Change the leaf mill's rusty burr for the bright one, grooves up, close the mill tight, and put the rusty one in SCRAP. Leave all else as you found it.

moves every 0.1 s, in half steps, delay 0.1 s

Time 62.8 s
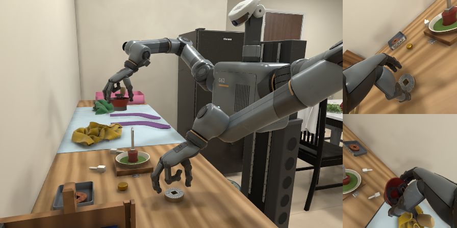C513 R446545512500600500411500455080t517497624i528595625m506591625r486543556e516488597 L504592416500600500596500529074t517499624i528408625m506408625r487460566e592502374

hold
hold
L502502502t500499500
L504506502t500491501i500504500m500504500r500500499
L504508502t500498500i500501500m500502500r500500501
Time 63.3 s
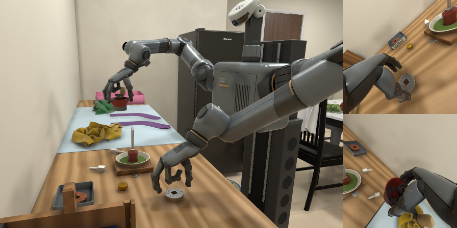C513 R446545512500600500411500455080t517497624i528595625m506591625r486543556e516488597 L504592416500600500596500529074t517499624i528408625m506408625r487460566e592502374

L504510500t500493500i500503500m500504500r500499500
L504510500t501482499i499509500m500509499r500499498
L504512500t500502500i500501500m500500501r500500501
L502512500500498500500i500498500m500497500r500500501
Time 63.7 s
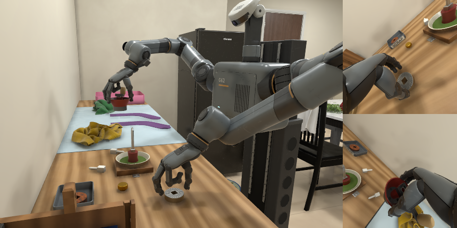C513 R446545512500600500411500455080t517497624i528595625m506591625r486543556e516488597 L504594416500600500596500529059t517489624i527413625m506414624r487459566e591503374

L502512500t499511500
L500510500
L500512500
L502512500
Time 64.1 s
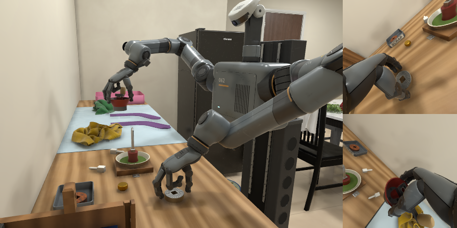C513 R446545512500600500411500455080t517497624i528595625m506591625r486543556e516488597 L505597416500600500595500530067t517495624i527412625m506411624r487459567e590505374

L502510500
hold
hold
Lm500501500
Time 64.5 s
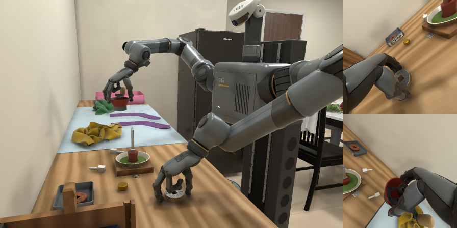C513 R446545512500600500411500455080t517497624i528595625m506591625r486543556e516488597 L505599416500600500595500530068t517496624i527411625m506411624r487459567e589506373

Lt500495500i499506500m500507500
Rt503532500i499478501m499486498 Lt500489500i499511500m500512500
Li499511500m500512500
Ri499479501m499487499 Lt500490500i500505500m500505500
Ri499479501m499487499 Lt501495499
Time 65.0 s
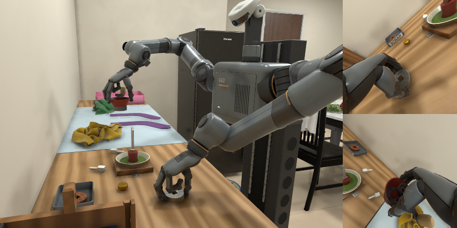C513 R446545512500600500411500455080t517497624i528595625m506591625r486543556e516488597 L505599416500600500595500530053t517489624i527419625m506420625r487459567e589506373

Lt501481498i499509499m500508498r500500497
Lt503470494i499515498m500514496
Lt503468493i499516497m500515496r500500497
Lt503466492i499519496m500517495r500500497
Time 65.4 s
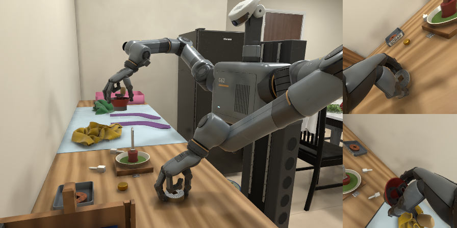C513 R446545512500600500411500455080t517497624i528595625m506591625r486543556e516488597 L505599416500600500595500530050t516487624i527420625m506421624r487459565e589506373

Lr500500497
Lr500500497
Rt502532500i499479501m499487499 Lr500500497
Ri499479501m499487499
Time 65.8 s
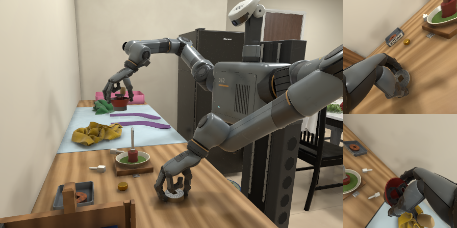C513 R446545512500600500411500455080t517497624i528595625m506591625r486543556e516488597 L505599416500600500595500530049t516487624i527420625m506421624r487459561e589506373

Ri499479501m499487499 L502486500r500499497
Ri499479501m499487499 L502468500e512478504
Ri499479501m499487498 L500456502e512472506
Ri499479501m499487498 L498456504t504467492r500499499
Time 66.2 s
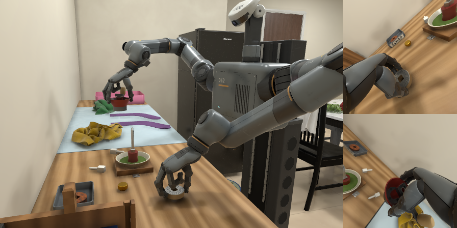C513 R446545512500600500411500455080t517497624i528595625m506591625r486543556e516488597 L505595416500600500595500530049t516487624i527420625m506421624r487458557e590504374

Ri499479501m499487499 L498460504e510472506
Ri499479501m499487499 L498462504e496448518
Ri499479501m499487499 L498462506500502500500e481414534
Ri499479501m499487499 L488448518500506500500e465388555
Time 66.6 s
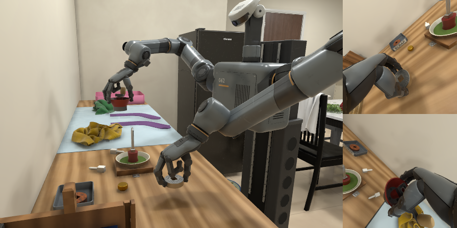C513 R446545512500600500411500455080t517497624i528595625m506591625r486543556e516488597 L504587417500600500596500530049t516487624i527420625m506422624r486458557e592497376

Ri499479501m499487499 L473428536498508500500e463388563
Ri499479501m499487498 L461422551498512500500e469424551
Ri499479501m499487498 L455428561500514500500e474466528
Ri499479501m499487498 L453434565500514500500e472492514
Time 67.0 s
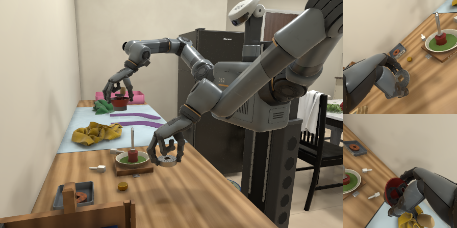C513 R446545512500600500411500455080t517497624i528595625m506591625r486543556e516488597 L498574425500600500597500523049t516487624i527420625m506422624r486458557e585477387

Ri499479501m499487499 L453434565500514502500e468494513
Ri499479501m499487499 L453436567500514502500
Ri499479501m499487499 L451440571502514502500
Rt501532500i499479501m499487499 L447452577502512500500
